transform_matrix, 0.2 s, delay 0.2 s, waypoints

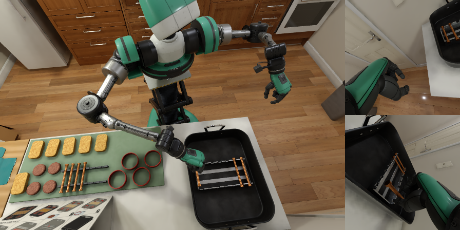R 615 -99 121, 46 -7 -88, 28 96 7, 0, tips 15 37 124, 16 58 125, 7 45 65, -10 41 58, -22 42 52. L 467 350 203, 0 0 -100, -98 -18 0, 10, tips 15 -29 124, 15 -64 125, 7 -44 74, -10 -40 66, -21 -39 59. Base. Camera 731 -235 846, -48 17 -86, 37 93 -2
right matrix: -0.843 0.277 0.461 0.615 0.278 0.958 -0.067 -0.099 -0.460 0.072 -0.885 0.121; gripper: 0.000; thumb: 0.015 0.037 0.124; index: 0.016 0.058 0.125; middle: 0.007 0.045 0.065; ring: -0.010 0.041 0.058; little: -0.022 0.042 0.052
left matrix: 0.176 -0.984 0.001 0.467 -0.984 -0.176 0.003 0.350 -0.003 -0.002 -1.000 0.203; gripper: 0.010; thumb: 0.015 -0.029 0.124; index: 0.015 -0.064 0.125; middle: 0.007 -0.044 0.074; ring: -0.010 -0.040 0.066; little: -0.021 -0.039 0.059
base: 0.000 0.000 0.000

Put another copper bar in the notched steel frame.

right matrix: -0.839 0.277 0.469 0.656 0.283 0.957 -0.058 0.004 -0.465 0.084 -0.881 0.121; thumb: 0.016 0.044 0.122; index: 0.017 0.052 0.123; little: -0.021 0.041 0.053
left matrix: 0.176 -0.984 0.001 0.466 -0.984 -0.176 0.002 0.349 -0.002 -0.002 -1.000 0.202; index: 0.016 -0.064 0.125; middle: 0.006 -0.043 0.073
